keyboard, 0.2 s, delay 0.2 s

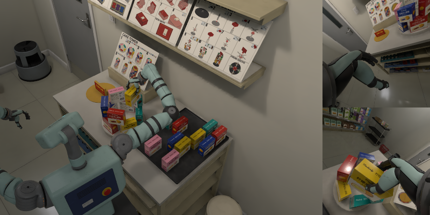R -165 1092 1278, -11 98 -18, -86 -1 51, 40, tips 14 13 104, 18 65 106, 3 66 105. L -778 1161 1082, 18 98 -4, -21 0 -98, 61, tips 12 -3 104, 18 -76 105, 3 -76 105. Base. Camera 1417, 1 69 72, 100 -1 0

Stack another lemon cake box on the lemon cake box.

R> a2 w1 x15 thumb -1 0 1 L> a2 f1 w1 B -2 0 0.0
